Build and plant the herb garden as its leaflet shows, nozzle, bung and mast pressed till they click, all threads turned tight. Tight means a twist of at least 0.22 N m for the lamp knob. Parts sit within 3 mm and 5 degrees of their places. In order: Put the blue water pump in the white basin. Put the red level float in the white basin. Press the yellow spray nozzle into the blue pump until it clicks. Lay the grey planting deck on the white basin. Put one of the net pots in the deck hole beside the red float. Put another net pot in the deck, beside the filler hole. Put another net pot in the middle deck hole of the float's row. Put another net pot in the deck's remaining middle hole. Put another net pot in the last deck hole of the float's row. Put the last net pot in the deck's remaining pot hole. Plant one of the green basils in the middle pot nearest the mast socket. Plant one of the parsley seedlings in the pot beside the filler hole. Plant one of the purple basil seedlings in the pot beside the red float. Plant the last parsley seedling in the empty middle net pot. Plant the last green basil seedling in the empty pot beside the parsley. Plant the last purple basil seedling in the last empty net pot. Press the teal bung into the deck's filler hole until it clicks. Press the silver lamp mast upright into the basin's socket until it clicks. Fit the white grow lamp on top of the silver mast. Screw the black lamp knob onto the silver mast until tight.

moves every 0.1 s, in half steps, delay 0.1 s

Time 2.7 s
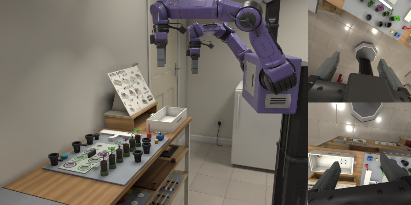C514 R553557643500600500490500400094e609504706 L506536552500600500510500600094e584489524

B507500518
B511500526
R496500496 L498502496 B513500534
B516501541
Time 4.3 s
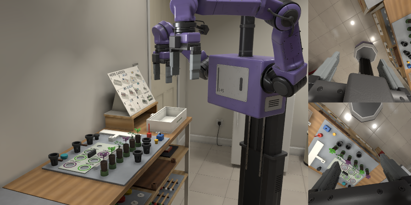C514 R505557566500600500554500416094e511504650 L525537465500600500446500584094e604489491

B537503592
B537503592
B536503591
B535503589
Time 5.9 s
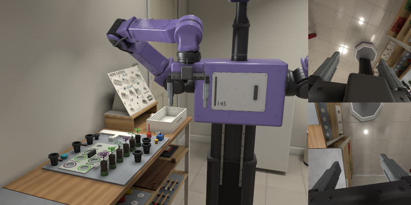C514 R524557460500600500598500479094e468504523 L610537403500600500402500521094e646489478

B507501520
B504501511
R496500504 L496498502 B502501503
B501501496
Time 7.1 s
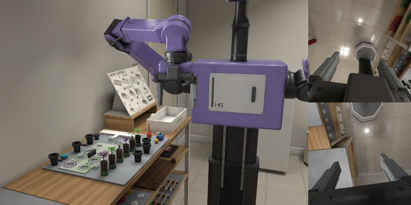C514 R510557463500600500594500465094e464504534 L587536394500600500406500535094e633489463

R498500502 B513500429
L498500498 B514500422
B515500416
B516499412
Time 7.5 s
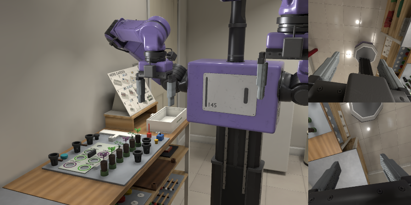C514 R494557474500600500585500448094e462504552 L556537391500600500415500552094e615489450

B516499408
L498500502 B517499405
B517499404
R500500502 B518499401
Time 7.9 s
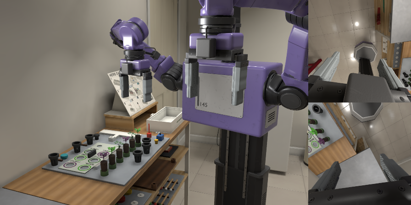C514 R478557492500600500571500429094e466504575 L518536397500600500430500571094e590489439

B518499400
B518499401
B518499401
B517499403
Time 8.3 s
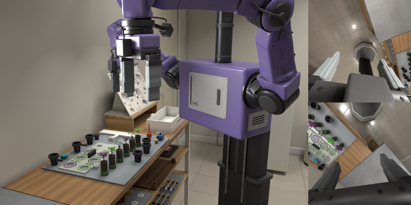C514 R466557514500600500550500414094e475504598 L480537412500600500450500587094e561489435

B517499405
B516499408
B516499412
B515499416
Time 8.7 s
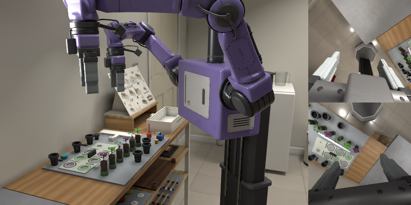C514 R460557534500600500531500405094e486504612 L453537431500600500469500595094e540489437

B515499422
B514499428
B512499434
B511500440
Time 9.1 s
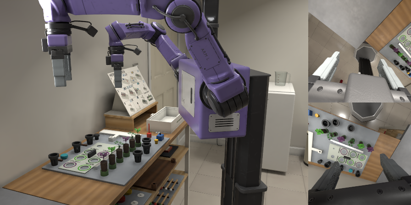C514 R459557556500600500509500400094e503504628 L429537458500600500491500600094e512489445

R502498498 B510500448
L504498498 B509500455
B507500462
L502500496 B505500471
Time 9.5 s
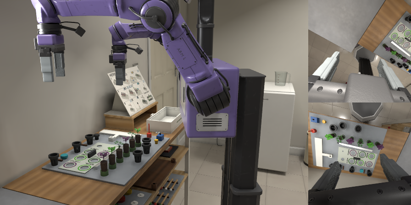C514 R461557569500600500496500400094e514504634 L419536475500600500504500600094e499489451

B504500480
R502500498 B502500489
R500500496 L502500496
R500500496 L502500496
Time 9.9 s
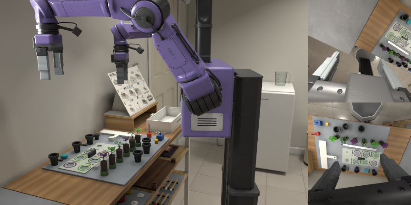C514 R462557573500600500492500400094e517504636 L416536480500600500508500600094e495489454

hold
hold
hold
hold
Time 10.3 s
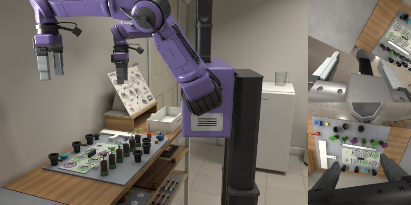C514 R462557572500600500492500400094e517504636 L416537479500600500508500600094e496489453

hold
R500502502
R499508506498498498500
R497520514494498497500e496528522
R496536526489496495500e494550539
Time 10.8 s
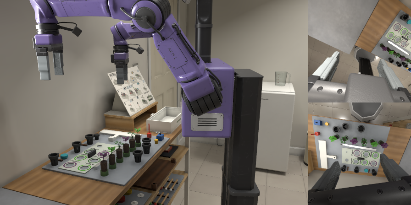C514 R462558572500600500493500400094e517505636 L416536479500600500508500600094e496489453

R498554540485496493500e495574555
R499572554483496492500e502594566
R502588566481498490500e515614573
R509604579479502490500e533630575 L500500502
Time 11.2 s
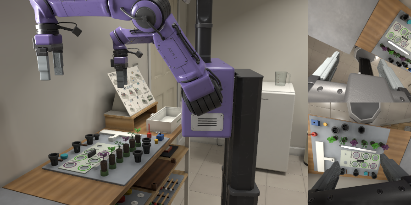C514 R461566578504600492495492400094e516517645 L416536479500600500508500600094e496489453

R520618591479506490500e555640573
R534630603481510490500e580642567
R550638612487514489500e604634557
R569642620493518489500e624620543
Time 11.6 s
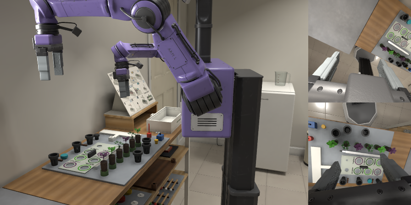C514 R464583592509598481492482402094e526539656 L416537480500600500508500600094e496489453

R588638624499522488500e643604525
R606632627505524486500e652580510
R618618624511524485500e652554496 L502500496
R627602619516524482500e649526484
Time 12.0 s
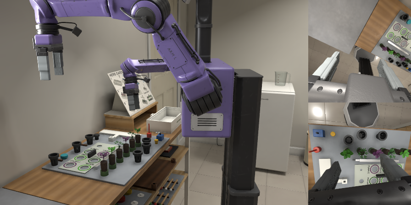C514 R474602608512597478481480404094e542551659 L416537480500600500508500600094e496489453

R629584611520522482500e636504475
R624564599522518482500e616490471
R612546582520514482500e596482471
R592530564517510484500e574478475 L500500500
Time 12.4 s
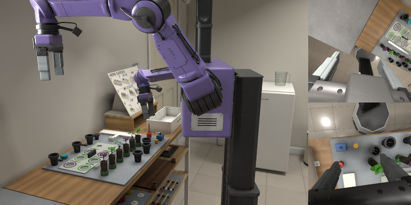C514 R496617626519597485468491406094e568553655 L416536479500600500508500600094e496489453

R566518544513508489500e550480481
R539508527
R517504512
hold
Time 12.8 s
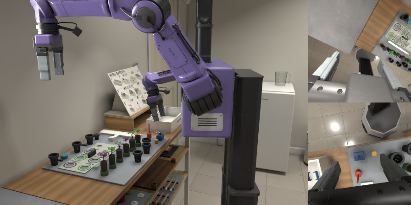C514 R506620633524597490463499407094e574551652 L416536479500600500508500600094e496489453

hold
hold
R502504500500500500464
R502514500
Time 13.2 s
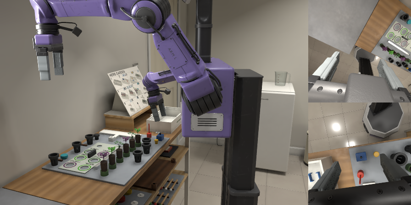C514 R506620634524597490463500407085e574551652 L416536479500600500508500600094e496489453

R502548500
R502580500
R500592500
R500582500
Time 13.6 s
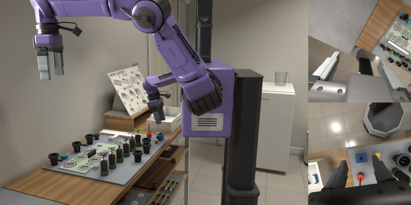C514 R507629634524597490463500407058e572552653 L416536479500600500508500600094e496489453

R500554500
R502530500
hold
hold
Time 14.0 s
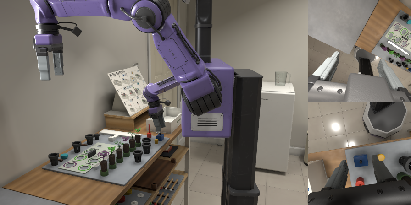C514 R507636634524597490463500407058e570552654 L416536479500600500508500600094e496489453

hold
hold
R498510500
R498522498
R498542498
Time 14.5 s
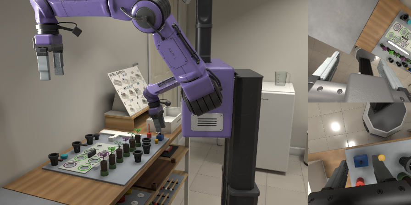C514 R507638634524597490463500407058e570552654 L416536479500600500508500600094e496489453

R498556498
R498558500
R498548500500502500500
R500532500
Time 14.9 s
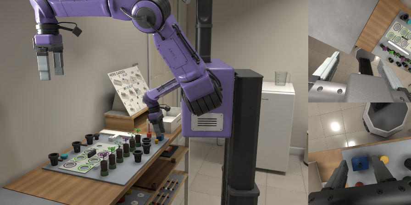C514 R506646634524597490463500407058e565553656 L416536479500600500508500600094e496489453

hold
hold
R500502500500500500476
R500500500
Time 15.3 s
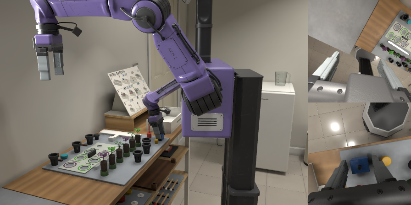C514 R506648634524597490463500407058e564553656 L416536479500600500508500600094e496489453

hold
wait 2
R500500500502500500493
R500500500502500500504
hold
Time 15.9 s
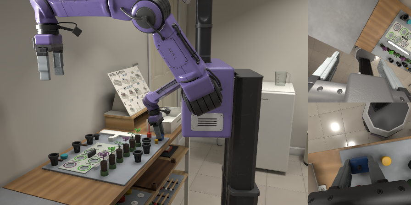C514 R506648634524597490463500407039e564553656 L416536479500600500508500600094e496489453

R500500500500500500500
hold
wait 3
R500478500
R501456506
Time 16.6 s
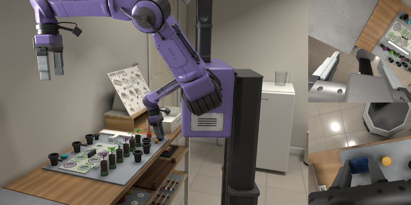C514 R506647634524597491463500407039e564553656 L416536479500600500508500600094e496489453

R501424528
R503404558
R507406596
R512420625
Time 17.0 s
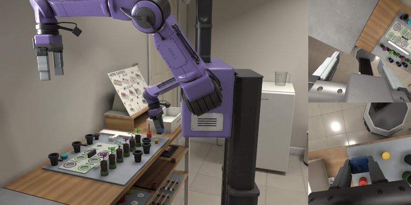C514 R506635640524597491463500407039e571552653 L416536479500600500508500600094e496489453

R514440647
R517454659
R519462663500502498500
R521468663
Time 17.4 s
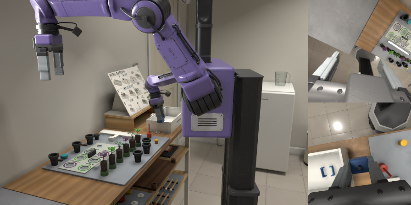C514 R508628660524597490463500407039e575552652 L416536479500600500508500600094e496489453

R523482663e481512508 L500500500
R522506657
R518552625 L500500500
R512590587
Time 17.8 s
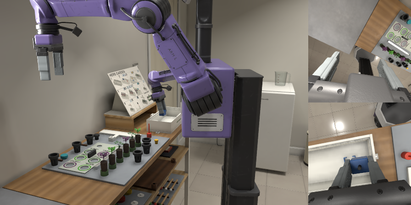C514 R512627686524596489461499408039e571554654 L416536479500600500508500600094e496490453

R509604549
R504592524
R503562510
hold
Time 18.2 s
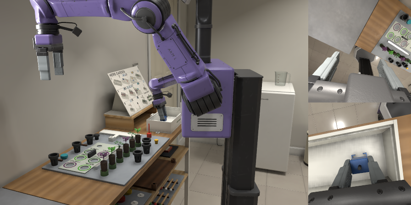C514 R513641692525596489462500408039e564555656 L416536480500600500508500600094e496490453

hold
hold
hold
hold
hold
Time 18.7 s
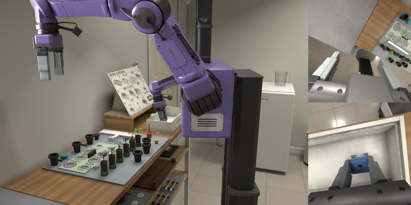C514 R513643692525596490462500408039e564555656 L416536480500600500508500600094e496490453

R500504498
R500508498
R500512498
R500512500
R500512500
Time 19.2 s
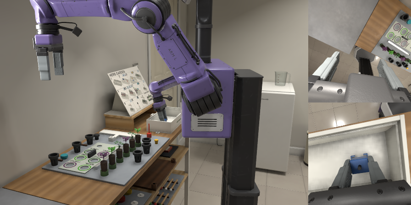C514 R513644692525596490462500408039e563555656 L416536479500600500508500600094e496490453

R500514500
R500514500
R500514500
R500514498
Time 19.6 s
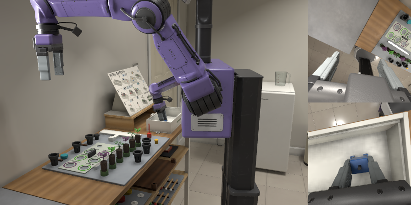C514 R513646692525596490462500408039e562555656 L416536480500600500508500600094e496490453

R500514498
R500514498
R500512500
R500512500
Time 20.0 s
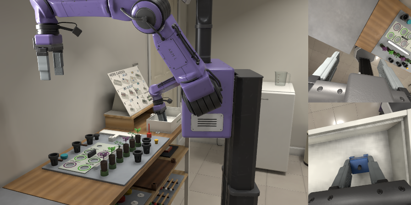C514 R513648692525596490462500408039e561555657 L416536480500600500508500600094e496490453

R500512500
R500498500
hold
hold
